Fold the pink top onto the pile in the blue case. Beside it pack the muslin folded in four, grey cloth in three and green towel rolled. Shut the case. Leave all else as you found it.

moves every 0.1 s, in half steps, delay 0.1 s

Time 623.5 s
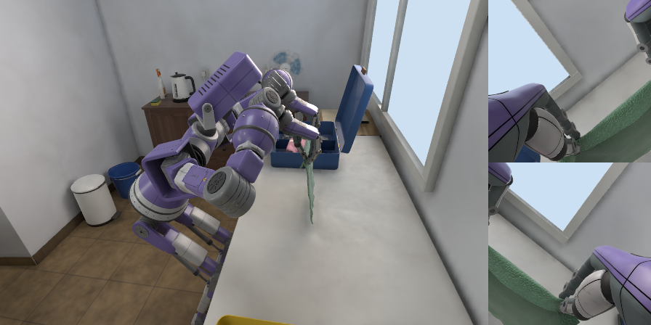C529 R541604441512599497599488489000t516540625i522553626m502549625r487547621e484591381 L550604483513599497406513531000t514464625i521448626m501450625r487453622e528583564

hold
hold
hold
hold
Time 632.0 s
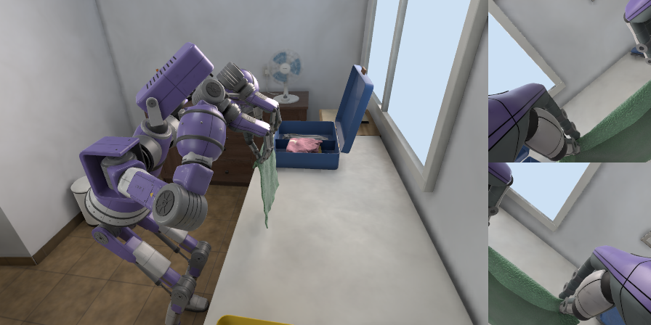C529 R505591425512599497599488489000t516540625i522553626m502549625r487547621e456593373 L514591467513599497406513532000t514464625i521448626m501450625r487453622e499589537

hold
hold
hold
hold
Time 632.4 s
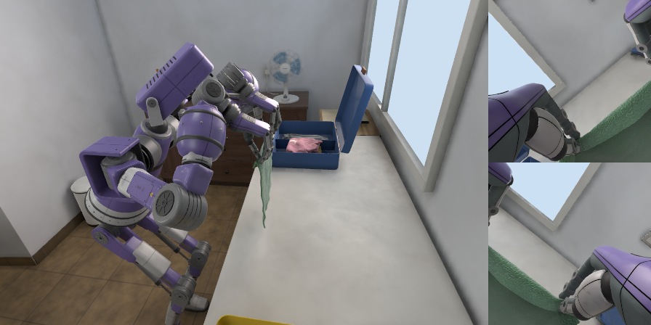C529 R505591424512599497599488489000t516540625i522553626m502549625r487547621e456593373 L514591467513599497406513532000t514464625i521448626m501450625r487453622e499589537

hold
hold
hold
hold
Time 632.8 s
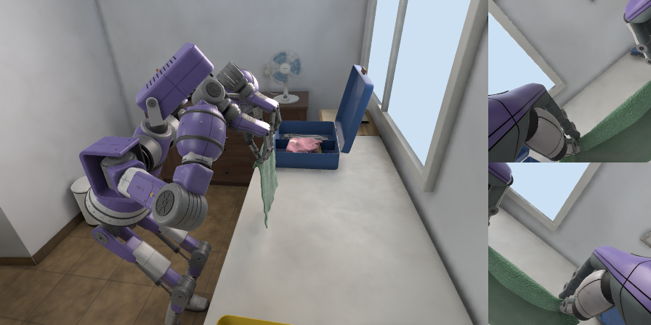C529 R505591424512599497599488489000t516540625i522553626m502549625r487547621e456593373 L514591467513599497406513532000t514464625i521448626m501450625r487453622e499589537

hold
hold
hold
hold
